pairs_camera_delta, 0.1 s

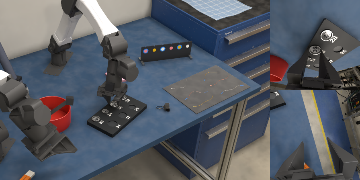R -201 166 1360, 50 71 50, 53 20 -82, 75. L -78 47 1705, -14 90 42, 95 24 -21, 35. Camera 1931, 6 -80 -59

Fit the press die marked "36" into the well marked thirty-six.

L: position x=+0 y=+0 z=+0 rotation rx=+0.2 ry=+0.1 rz=+0.0 grip=-5
